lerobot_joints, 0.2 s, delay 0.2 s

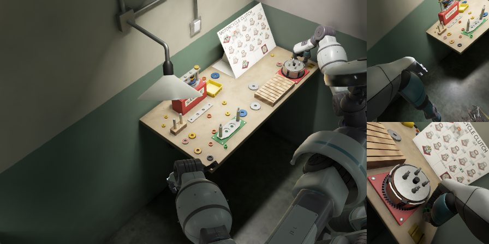R joints 48 32 36 71 32 -85 -64, 660 -773 27, -1 -22 -97, 94 33 -9, 4, tips 21 41 153, 24 76 155, 9 55 84. L joints 69 105 -53 134 84 -58 26, 443 450 234, -25 5 -97, -95 17 25, 119, tips 22 14 152, 30 -130 154, 6 -130 154. Torso joints 477. Base. Camera -99 938 1428, 50 -46 -73, -73 -69 -6
{"right_j1.pos": 48.5, "right_j2.pos": 32.2, "right_j3.pos": 36.1, "right_j4.pos": 71.2, "right_j5.pos": 31.8, "right_j6.pos": -85.4, "right_j7.pos": -63.7, "right_grip.pos": 3, "right_thumb_x.pos": 21.4, "right_thumb_y.pos": 41.3, "right_thumb_z.pos": 152.9, "right_index_x.pos": 23.7, "right_index_y.pos": 75.6, "right_index_z.pos": 154.6, "right_middle_x.pos": 8.7, "right_middle_y.pos": 55.0, "right_middle_z.pos": 83.9, "left_j1.pos": 69.2, "left_j2.pos": 105.2, "left_j3.pos": -53.1, "left_j4.pos": 134.2, "left_j5.pos": 83.6, "left_j6.pos": -57.6, "left_j7.pos": 25.6, "left_grip.pos": 100, "left_thumb_x.pos": 21.5, "left_thumb_y.pos": 13.6, "left_thumb_z.pos": 151.9, "left_index_x.pos": 29.9, "left_index_y.pos": -129.7, "left_index_z.pos": 153.6, "left_middle_x.pos": 5.8, "left_middle_y.pos": -130.2, "left_middle_z.pos": 154.5, "t1.pos": 477.4, "forward.pos": 0.0, "left.pos": 0.0, "turn_left.pos": 0.0}

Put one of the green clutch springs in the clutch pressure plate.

{"right_j1.pos": 50.6, "right_j2.pos": 32.5, "right_j3.pos": 35.2, "right_j4.pos": 77.6, "right_j5.pos": 30.9, "right_j6.pos": -92.3, "right_j7.pos": -59.5, "right_grip.pos": 0, "right_thumb_x.pos": 22.2, "right_thumb_y.pos": 45.4, "right_thumb_z.pos": 152.4, "right_index_x.pos": 24.7, "right_index_y.pos": 71.6, "right_index_z.pos": 153.9, "right_middle_x.pos": 8.6, "right_middle_y.pos": 55.1, "right_middle_z.pos": 83.8, "left_j1.pos": 69.2, "left_j2.pos": 105.2, "left_j3.pos": -53.1, "left_j4.pos": 134.1, "left_j5.pos": 83.7, "left_j6.pos": -57.6, "left_j7.pos": 25.6, "left_grip.pos": 100, "left_thumb_x.pos": 21.5, "left_thumb_y.pos": 13.5, "left_thumb_z.pos": 151.9, "left_index_x.pos": 29.9, "left_index_y.pos": -129.7, "left_index_z.pos": 153.6, "left_middle_x.pos": 5.8, "left_middle_y.pos": -130.2, "left_middle_z.pos": 154.5, "t1.pos": 477.4, "forward.pos": -0.1, "left.pos": 0.0, "turn_left.pos": 0.0}
